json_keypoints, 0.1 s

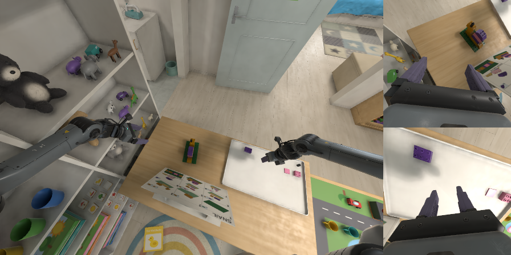R 315 -527 105, 7 -1 -100, -14 -99 0, 45. L 612 173 235, 13 -54 -83, -96 -29 4, 94. Base. Camera 224 -17 890, 48 -13 -87, -26 -97 0
{"right": {"points": [306.5, -526.1, 224.7, 320.1, -495.1, 105.0, 310.7, -559.8, 105.1]}, "left": {"points": [596.2, 238.0, 334.1, 557.9, 156.1, 236.8, 666.9, 189.3, 232.7]}, "base": [0.0, 0.0, 0.000]}

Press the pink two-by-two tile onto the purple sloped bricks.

{"right": {"points": [277.2, -580.2, 217.0, 291.5, -550.3, 97.1, 272.1, -612.8, 97.0]}, "left": {"points": [596.4, 238.0, 334.0, 558.1, 156.1, 236.7, 667.0, 189.4, 232.6]}, "base": [0.1, 0.0, 0.000]}
